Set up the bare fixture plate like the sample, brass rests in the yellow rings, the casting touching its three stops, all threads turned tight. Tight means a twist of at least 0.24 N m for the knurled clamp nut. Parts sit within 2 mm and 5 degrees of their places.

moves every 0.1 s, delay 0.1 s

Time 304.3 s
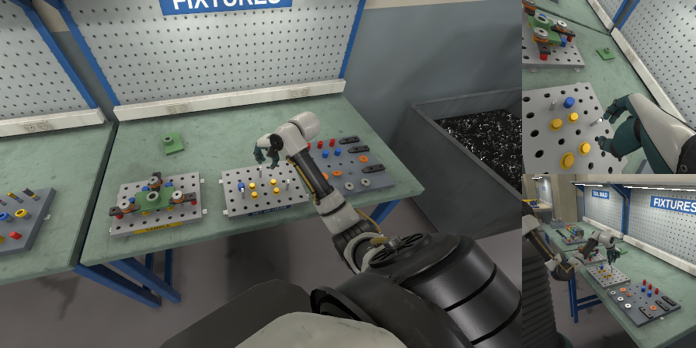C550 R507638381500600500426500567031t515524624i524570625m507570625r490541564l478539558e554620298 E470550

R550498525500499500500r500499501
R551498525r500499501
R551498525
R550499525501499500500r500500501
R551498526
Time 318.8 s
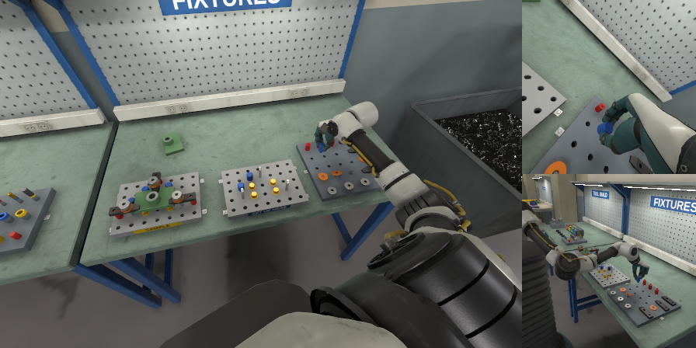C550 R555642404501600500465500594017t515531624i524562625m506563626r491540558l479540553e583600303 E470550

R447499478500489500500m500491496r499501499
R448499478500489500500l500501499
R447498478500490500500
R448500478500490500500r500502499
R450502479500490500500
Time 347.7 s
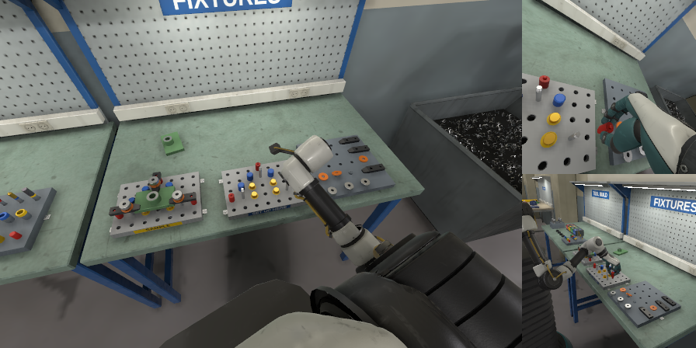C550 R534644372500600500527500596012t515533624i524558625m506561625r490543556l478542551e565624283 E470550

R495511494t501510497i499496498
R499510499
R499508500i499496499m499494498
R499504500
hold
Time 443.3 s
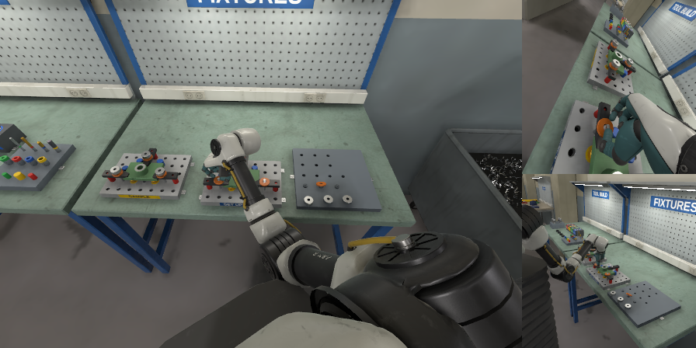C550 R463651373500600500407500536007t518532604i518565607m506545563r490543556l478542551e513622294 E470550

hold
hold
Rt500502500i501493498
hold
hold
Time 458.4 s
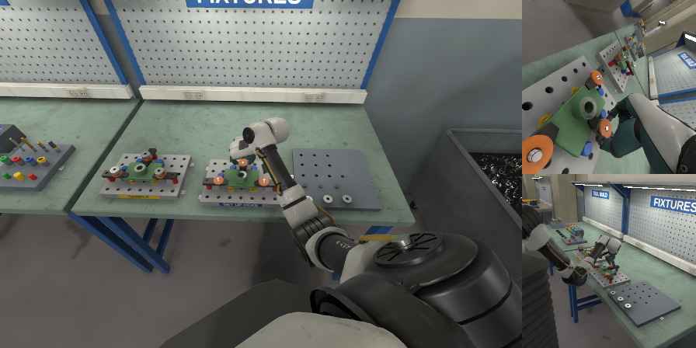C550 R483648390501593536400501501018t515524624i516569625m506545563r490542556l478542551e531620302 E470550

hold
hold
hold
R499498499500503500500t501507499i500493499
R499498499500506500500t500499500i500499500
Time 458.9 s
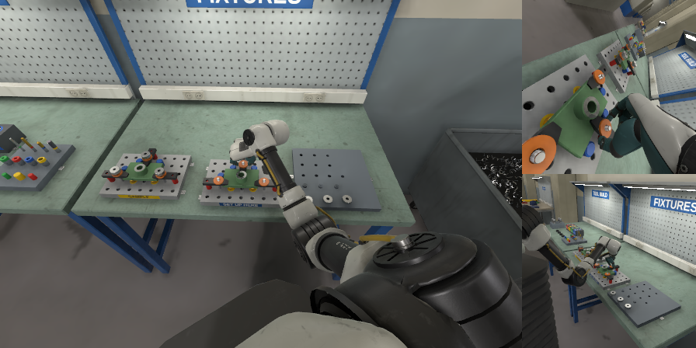C550 R483649390501593536400501501018t515524624i516569625m506545563r490542556l478542551e531621302 E470550

R499497498t500498500i500502500
R500495498500502500500t500496500i501504500
R500490499499500500500t500493500i500508500m500499503r500499502l500499501
R500484500496500501500m500499506r501497503l501497503
R499481502486500501500t500496500m500499507r500499506l501497504
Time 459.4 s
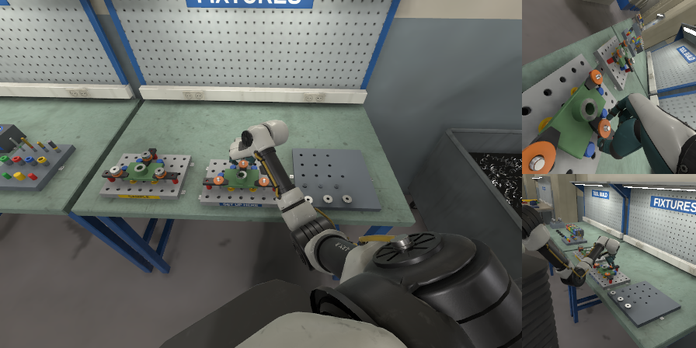C550 R484648390503594535400501507025t515519625i516574626m506544564r490542556l478542551e530621301 E470550

R499482503477500501500t500499500m500500506r500499504l501499505
R500483504476500501500m500500505r500500503l500500503
R500487502481500501500r500500502l500500502
R500491499489500501500r500500502l500500502
R500495498r500500502
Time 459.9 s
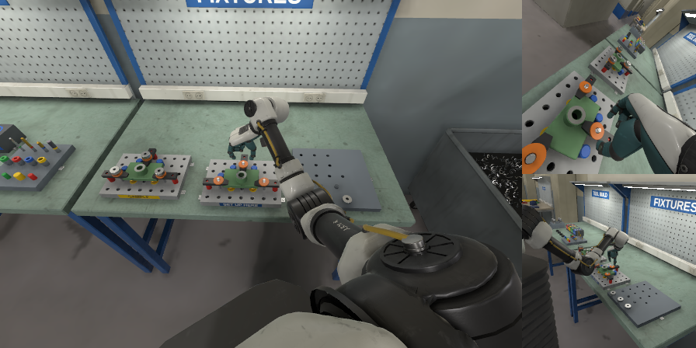C550 R483641390501600504400500507030t515516625i516578626m506543573r490540562l478539557e528610315 E470550

Rr500500502l500500502
Rr500500502
Rl501500501
Rt500499500i500501500m500500501
Rt500494501i501508501m499501512
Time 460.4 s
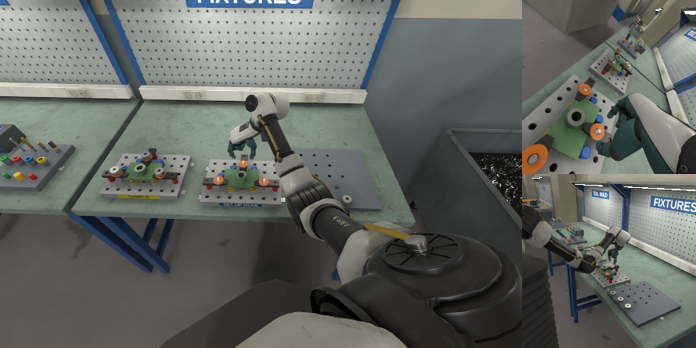C550 R483640390500600500400500507030t515516625i516578626m506543574r490540566l479539559e528609317 E470550

Rt500484501i504518501m498510532
Rt500477499i506521499m499538546
Rt500479497i506518497m501559536
Ri505511497m502544517
Rm502528503
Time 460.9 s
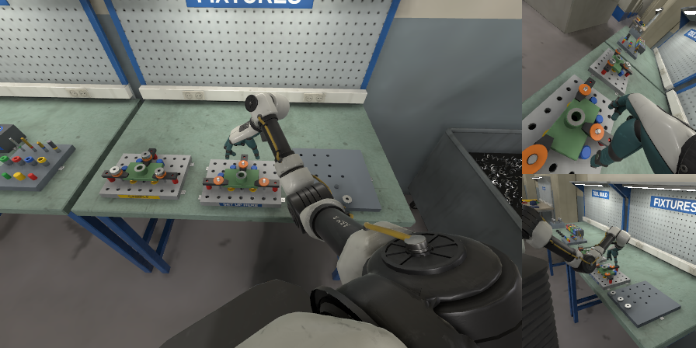C550 R483640390500600500400500507090t515491624i522602625m505589625r490540566l479539559e528609317 E470550

Ri501502500
hold
hold
R507496494500498500500t500514502i500487502m500492500
R516495488500496500500t500518501i500488501m500488499
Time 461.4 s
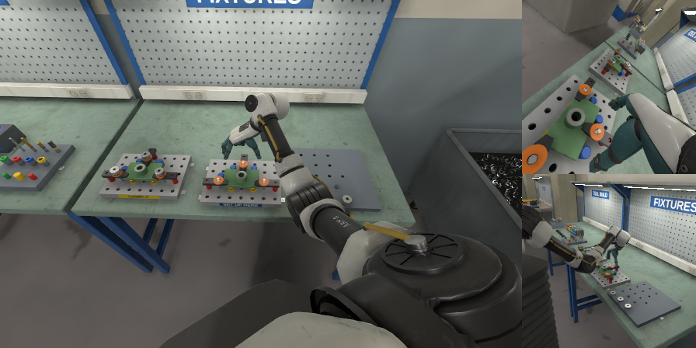C550 R483640390500600500400500506096t515488623i524606624m507606626r490540566l479539559e528609316 E470550

R530496480500493500500t500516501i500488500
R541496474500491500500t500512500i500490500m500489500
R548497470499489500500t500514500i500488500m500488500
R548498469499489500500i500489500m500488500
R548499469499488500500t500504500i500489500m500488500
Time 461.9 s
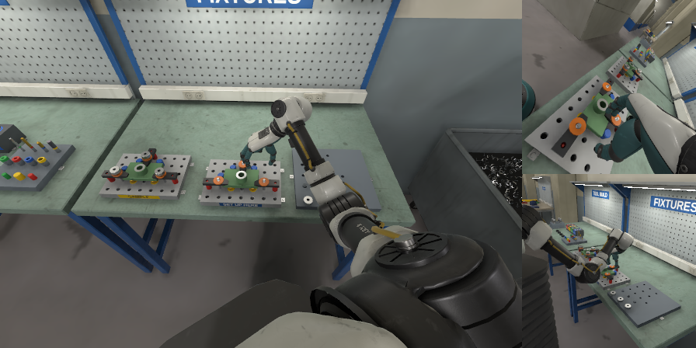C550 R502639378500600500400500492056t515514624i524584626m507586625r490540566l479539559e546612312 E470550

R548499469500488500500t500502500i500495500m500495500
R548498470500489500500t500502500i500496500m500495500
R547499470499489500500m500499500
R547502470499489500500t501508499i500495499m500496499r500501498l500500499
R543505472499489500500t500502500i500498500m500499500r500501500l500499500
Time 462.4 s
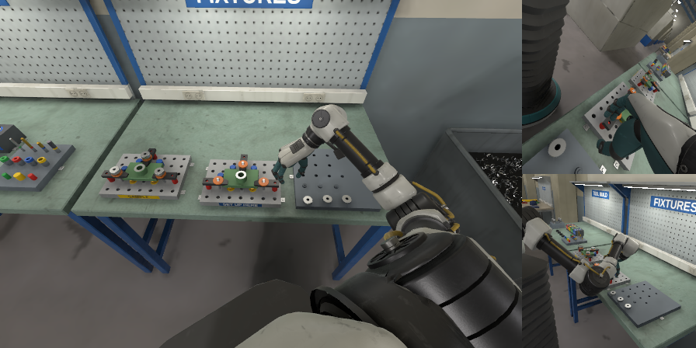C550 R526639363500600500404500472043t515518624i524575626m506577625r490540566l479539559e580602304 E470550

R534510478499491500500t500499500i500501500m500499500r500500501l500500501
R525514484499493500500l500500501
R513515491500495500500
R505513496
R500510499
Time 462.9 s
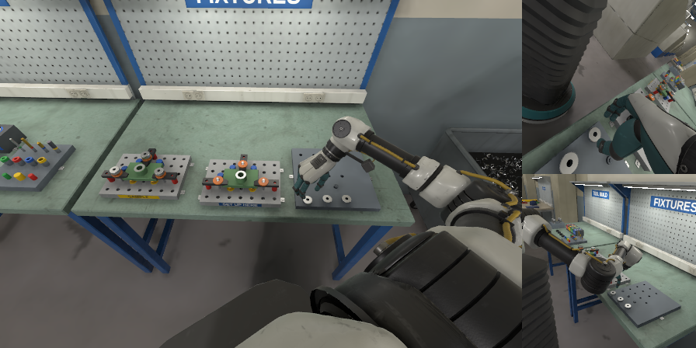C550 R539646354500600500409500459041t515519624i524575625m506575625r490540566l479539560e597586299 E470550

R499508500
R499504500
hold
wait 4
R498498500
hold
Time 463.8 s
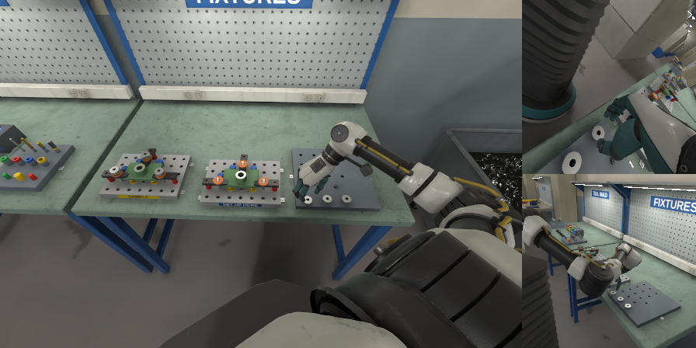C550 R539649354500600500409500459042t515519624i524575625m506575625r490540566l479539560e596590298 E470550

R499499500
hold
hold
R499505500
R499512500
R499518500
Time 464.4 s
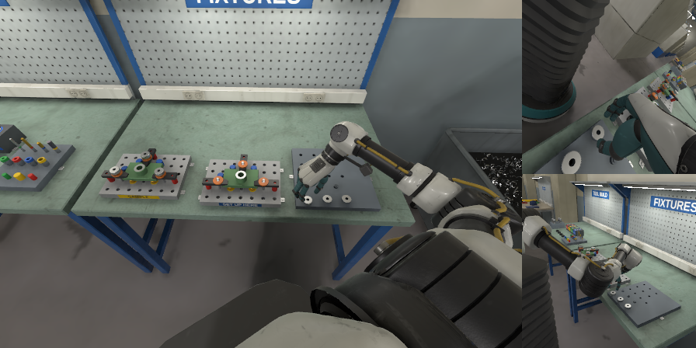C550 R539650355500600500409500459042t515519624i524575625m506575625r490540566l479539560e595591298 E470550

R499518500t500505500i500495500m500495500
R499515500
R499511500t500501500i500499500m500499500
Rt500504500i500498500m500499500r500500499l500500499
Rt500510498i499495499m500496499r500500497l500500497
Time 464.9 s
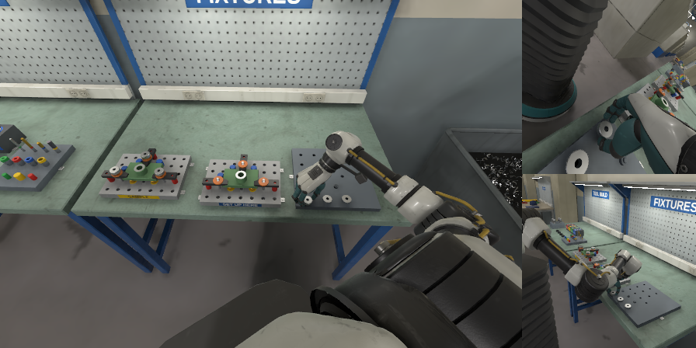C550 R539658355500600500409500459034t515522624i524571625m506571625r490540566l479539560e590599296 E470550

Rt501516496i499492498m500493498l501500497
Rt501512497m500494498r500500497
Rt501513497i499493498m499493498r500500497l501501497
Rt501512497r500500497
Rt501513497i499492499m500493498r500500497l500500498
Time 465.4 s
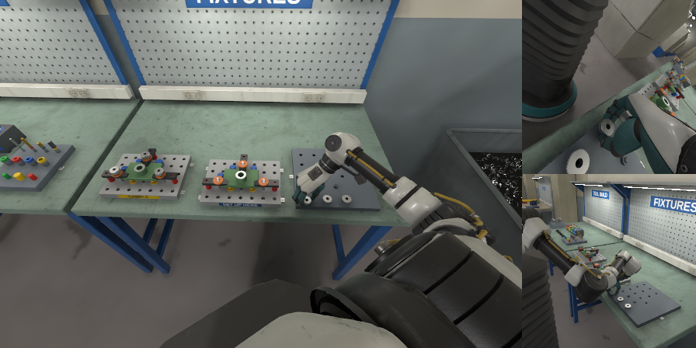C550 R539659355500600500409500459025t515528623i523568625m506569624r490540562l479539556e590599296 E470550

Rm500493498r500500497l500500498
Rl500500498
hold
R500498499t501514496r500501498l500501498
R499491500
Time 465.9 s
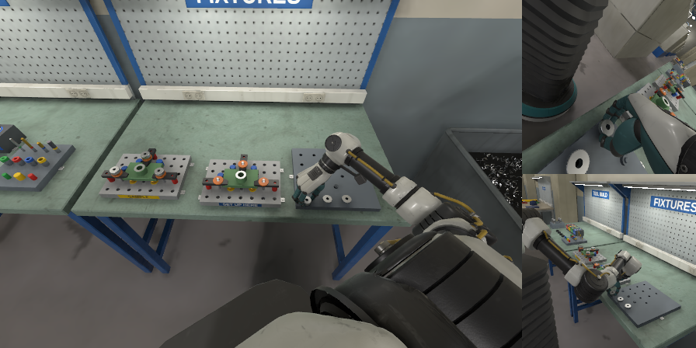C550 R539659355500600500409500459025t515528624i523567625m506568624r490540558l479540553e590599296 E470550

R498481501
R492467504500501500500r499501499l500501499
R484458508
R473460515500502500500
R463468522500502500500r500502499
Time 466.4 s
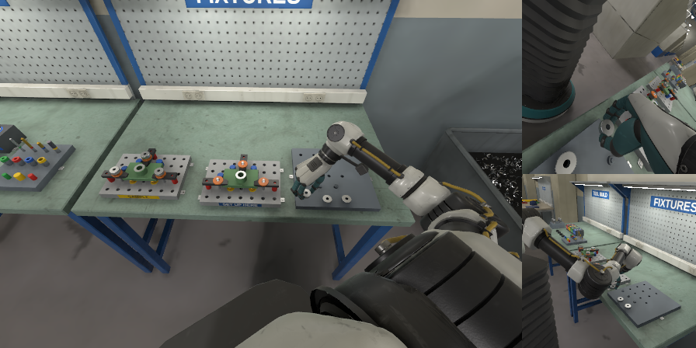C550 R536648357500600500408500460025t515528624i523567625m506568624r490541556l478542551e592594299 E470550

R455482526500502500500
R451490528500502500500
R449496528500502499500
R450498528500502499500
R450498528
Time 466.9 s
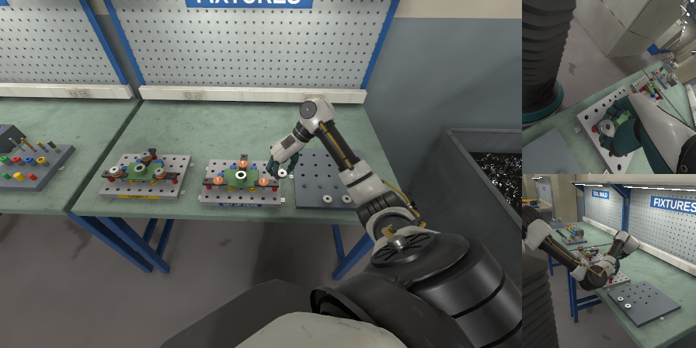C550 R515639370500600500407500464025t515528624i523567625m506568624r490543555l478542550e563608310 E470550

R452498527501502500500
R454498526
R458499524501502500500
R465499520
R472500515
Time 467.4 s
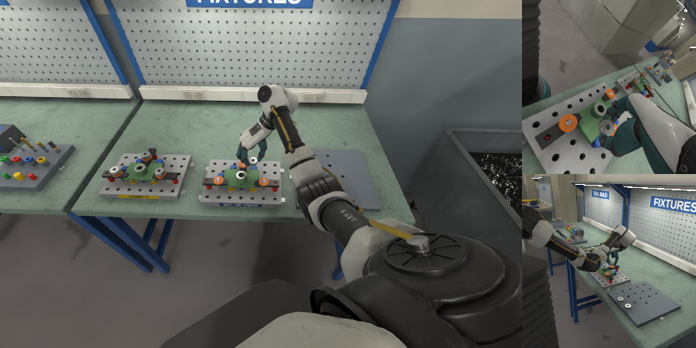C550 R491639384500600499406500466025t515528624i523567625m506568624r490543555l478542550e531604321 E470550

R483502509501501500500
R492504504
R498506501
R500506499
R500504498
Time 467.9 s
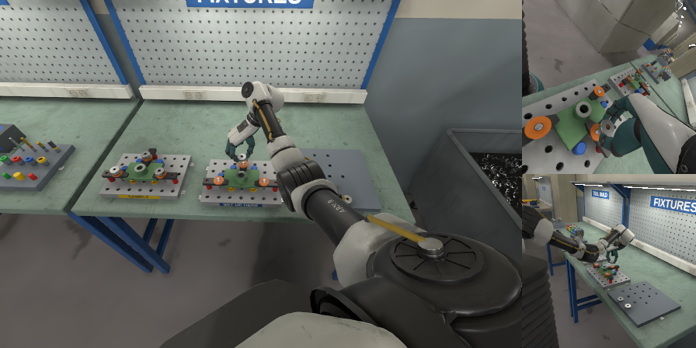C550 R483641390500600499406500467025t515528624i523567625m506568624r490543555l478542550e522598324 E470550

hold
hold
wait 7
R500497498
hold
R500498498
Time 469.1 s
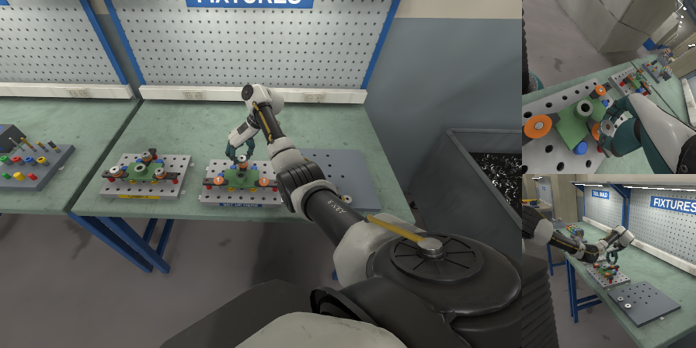C550 R483642390500600500405500467025t515528624i523567625m506568624r490543555l478542550e522598324 E470550

hold
hold
R501501498
R502503498
R502504498
R501503499
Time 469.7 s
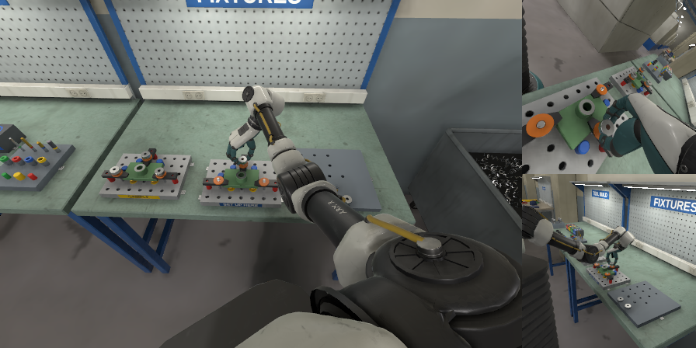C550 R484644389500600499405500467025t515528624i523567625m506568624r490543555l478542550e522599324 E470550

hold
hold
hold
R500500498500517499500
R500500498500535499500
R500499498501546500500
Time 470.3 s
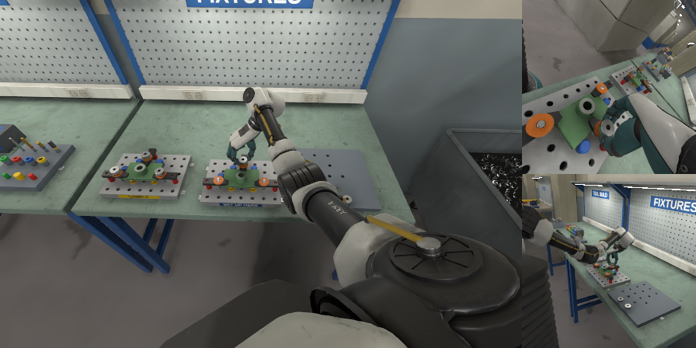C550 R484645390500600499403500475025t515528624i523567625m506568624r490543555l478542550e523601322 E470550

R500499498501552500500
R499500499500556500500
R499500499500558500500
R500499499500559500500
R500499499501559499500
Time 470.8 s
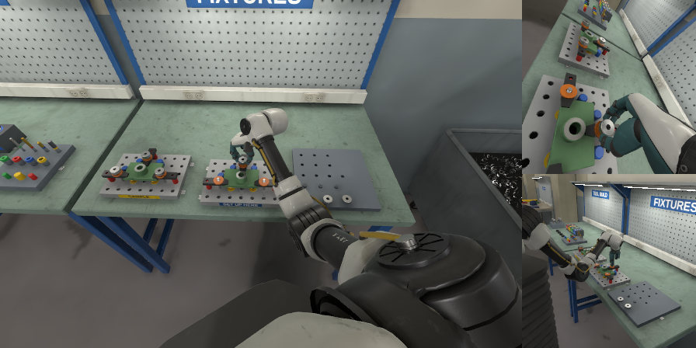C550 R484645390500600499420501560024t514528624i523567625m506568624r490543555l478542550e527618305 E470550

R500499499500558499500
R500499499500559499500
R500499499500559499500
R500499499500558499500i499492498m500494499
R500499499500558499500
